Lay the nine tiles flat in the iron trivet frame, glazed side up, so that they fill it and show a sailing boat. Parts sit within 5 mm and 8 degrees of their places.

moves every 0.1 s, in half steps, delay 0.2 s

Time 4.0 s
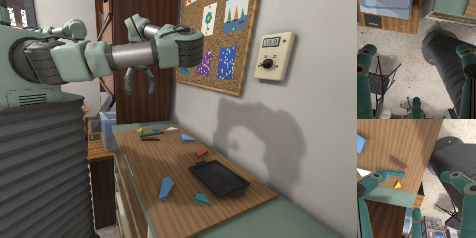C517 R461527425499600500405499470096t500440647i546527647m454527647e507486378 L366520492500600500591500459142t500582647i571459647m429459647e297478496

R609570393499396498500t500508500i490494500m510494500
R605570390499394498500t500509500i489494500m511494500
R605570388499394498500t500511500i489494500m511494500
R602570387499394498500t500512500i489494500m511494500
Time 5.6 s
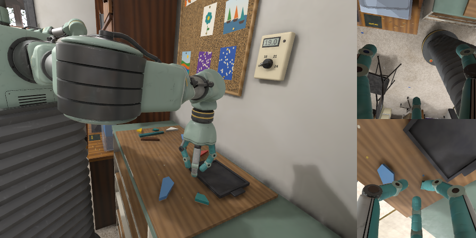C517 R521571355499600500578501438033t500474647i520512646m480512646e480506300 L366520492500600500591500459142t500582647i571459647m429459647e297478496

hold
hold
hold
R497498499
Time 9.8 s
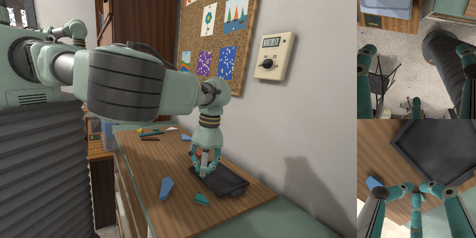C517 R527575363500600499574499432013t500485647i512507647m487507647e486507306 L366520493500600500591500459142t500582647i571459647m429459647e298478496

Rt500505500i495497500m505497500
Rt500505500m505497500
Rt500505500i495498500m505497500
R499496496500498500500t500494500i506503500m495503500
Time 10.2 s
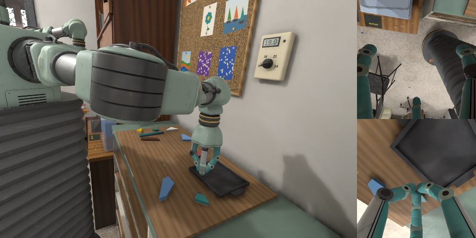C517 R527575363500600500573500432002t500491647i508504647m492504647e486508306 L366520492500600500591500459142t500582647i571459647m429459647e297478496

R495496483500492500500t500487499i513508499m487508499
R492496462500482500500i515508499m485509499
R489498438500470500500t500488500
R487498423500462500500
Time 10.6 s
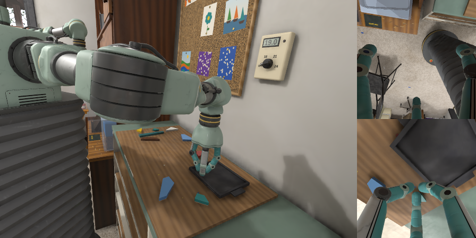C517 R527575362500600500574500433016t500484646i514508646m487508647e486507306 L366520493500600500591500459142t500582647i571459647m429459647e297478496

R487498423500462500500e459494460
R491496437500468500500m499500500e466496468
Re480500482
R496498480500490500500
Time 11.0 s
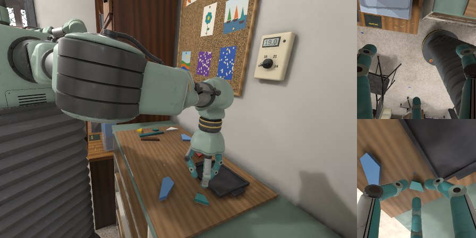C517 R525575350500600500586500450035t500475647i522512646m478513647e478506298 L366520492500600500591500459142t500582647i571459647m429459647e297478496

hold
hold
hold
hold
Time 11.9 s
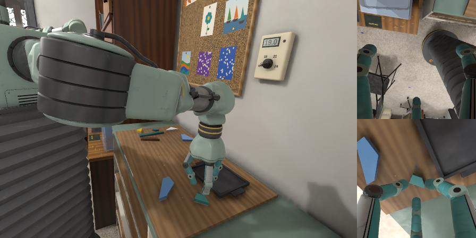C517 R525578348500600500589500453035t500475647i522512646m478513647e477506297 L366520492500600500591500459142t500582647i571459647m429459647e297478496

R497538499
R497522499
R497510499
hold
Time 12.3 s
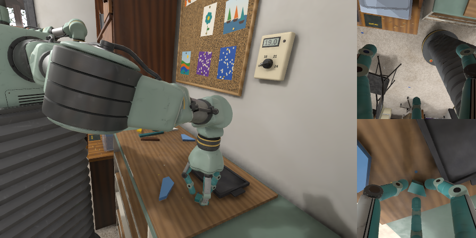C517 R525586348500600500588500453035t500475647i522512646m478513647e478509298 L366520493500600500591500459142t500582647i571459647m429459647e297478496

hold
hold
Rt500505500i496498500m504498500
Rm505498500
R497498499t500505500i496498500m505498500
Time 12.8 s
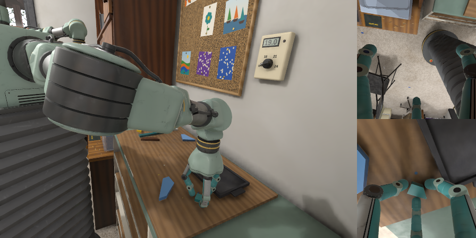C517 R525587348500600500589500453035t500475647i522512646m478513647e478509298 L366520493500600500591500459142t500582647i571459647m429459647e297478496

Rt500505500i496498500m505497500
Rt500505500i496498500m505497500
Rt500502499i498499499m502498499
Rt500504497i494497497m506496496
hold
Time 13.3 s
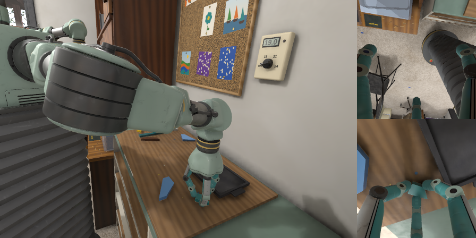C517 R525587348500600500589500453025t500481648i518510647m482511648e478509298 L366520493500600500591500459142t500582647i571459647m429459647e297478496

R499498498m506497497
hold
hold
hold
R497480499e497504497
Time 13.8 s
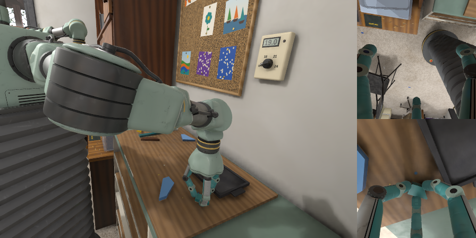C517 R525587348500600500589500453024t500481646i518510646m483510646e478509298 L366520493500600500591500459142t500582647i571459647m429459647e298478496

R498464501e496494495
R498446511502506499500e503494503
R500440528500514500500
R505442556500530500500
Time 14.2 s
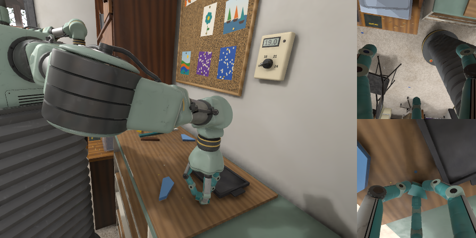C517 R525584348500600500589500453024t500481646i518510646m483510646e478509298 L366520493500600500591500459142t500582647i571459647m429459647e297478496

R509450583500544500500
R511464610500558500500
R513478626500566500500e573508583
R514492630500566500500e575510593
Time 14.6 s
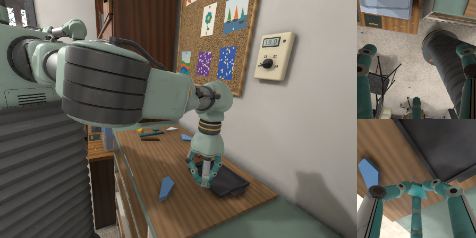C517 R526576356500600500580500440024t500481646i518510646m483510646e481507301 L366520492500600500591500459142t500582647i571459647m429459647e297478496

R512504620500562500500
R510510597502552499500
R505514573502540499500
R501510542
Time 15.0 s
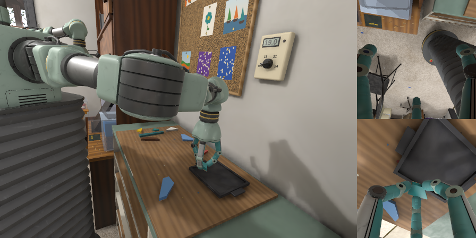C517 R529575376500600500555500417024t500481646i518510646m483510646e492508314 L366520493500600500591500459142t500582647i571459647m429459647e297478496

R500504522502512499500
hold
hold
hold
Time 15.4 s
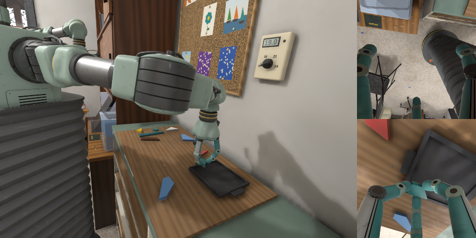C517 R530577383500600501543501410024t500481646i518510646m483510646e497508321 L366520492500600500591500459142t500582647i571459647m429459647e297478496

hold
R497504499t500503499i496497498m505498498
R498512501497498499500m505499498
R498520501t500502500m504499499
R498522501
R497520499500500500500i496498499m503499499
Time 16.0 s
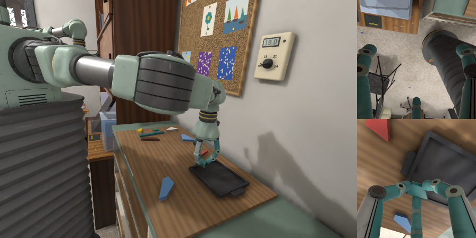C517 R530578383500600501543501410024t500481646i518510646m483510646e497508321 L366520493500600500591500459142t500582647i571459647m429459647e297478496

R497518499i497499499
hold
R496506500t500502499
Rm503498499
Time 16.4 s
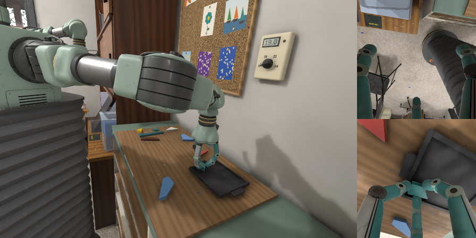C517 R530582384500600500544500410025t500480647i519510647m483511647e497508322 L366520493500600500591500459142t500582647i571459647m429459647e297478496

hold
hold
hold
Rt500501499i498499499m501499499
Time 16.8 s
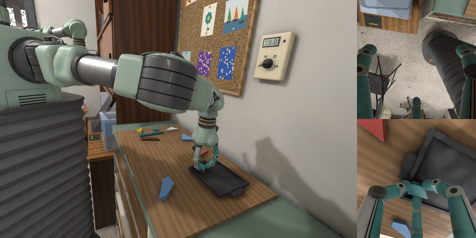C517 R530583384500600500544500410025t500480647i519510647m483511647e497508323 L366520492500600500591500459142t500582647i571459647m429459647e297478496

Rt500500501i500499500m501500500
Rt500498500i501501500m499501500
Rt500497500i503502500m498502500
Rt500496500i503502500m497502500
Rt500497500
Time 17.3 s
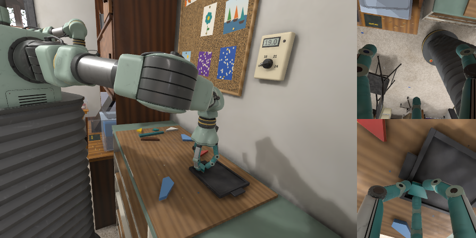C517 R529583384500600500544500410026t500480647i519510647m482511647e497508323 L366520493500600500591500459142t500582647i571459647m429459647e297478496

Ri500501500
Rm499500500
R497490499
R497480499
R493468505500498500500
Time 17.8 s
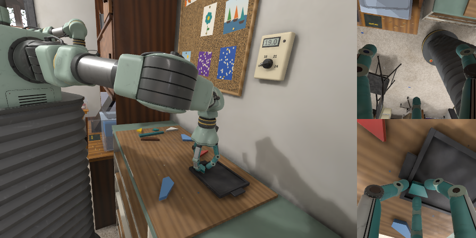C517 R529583384500600500544500410033t500476647i521512647m479513647e497508323 L366520493500600500591500459142t500582647i571459647m429459647e297478496

R486460518500496500500
R472456543500488500500
R455460571500482500500
R438468599500474500500
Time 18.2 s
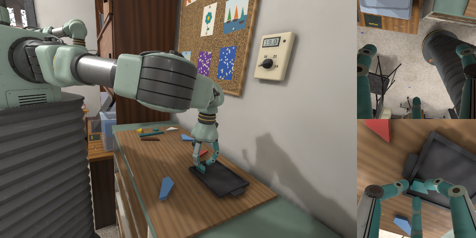C517 R529579385500600500545500410033t500476647i521513647m479513647e497507322 L366520492500600500591500459142t500582647i571459647m429459647e297478496

R423478622500468500500
R415486639500464500500
R410492644500462500500e543478631
R409494647500462500500e537474644 Le504498500
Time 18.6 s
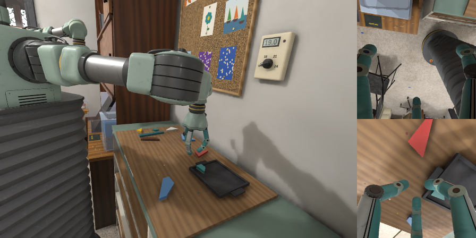C517 R520575400500600500556500417033t500476647i521513647m479513647e501505330 L366520493500600500591500459142t500582647i571459647m429459647e297478496

R407496648500462500500
R407496648500462500500
R407496648502462499500
R407496648501462502500
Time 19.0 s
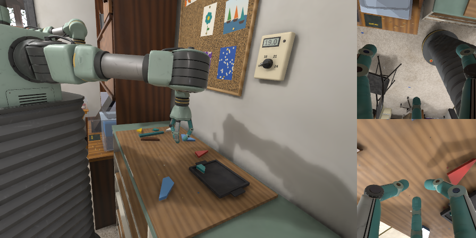C517 R507574423500600500572499430033t500476647i521513647m479513647e508502351 L366520493500600500591500459142t500582647i571459647m429459647e297478496

R407496648503462501500
R408496650501462502500
R407496648502462499500
R412498642502462499500
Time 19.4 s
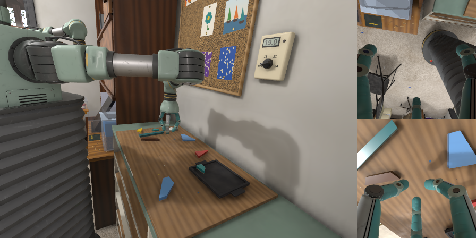C517 R493574446500600500584500446033t500476647i521513647m479513647e508500376 L366520493500600500591500459142t500582647i571459647m429459647e297478496

R418498631502466499500
R430498611502470499500
R444500586500478500500
R461500558500484500500
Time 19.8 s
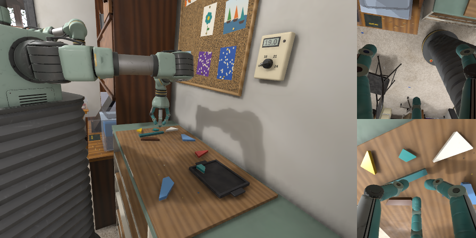C517 R480574468500600500593500464033t500476647i521513647m479513647e503499400 L366520493500600500591500459142t500582647i571459647m429459647e297478496

hold
hold
hold
hold
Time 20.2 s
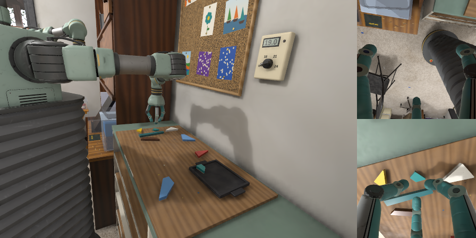C517 R474575478500600499596500472033t500476647i521513647m479513647e497499413 L366520493500600500591500459142t500582647i571459647m429459647e297478496

hold
hold
hold
hold
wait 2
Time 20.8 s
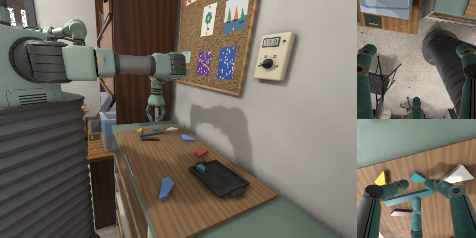C517 R474575478500600500596500472033t500476647i521513647m479513647e496499413 L366520493500600500591500459142t500582647i571459647m429459647e297478496

R501516497503500501500
R501536497
R501554497
R500556500
R499550498
R497538499
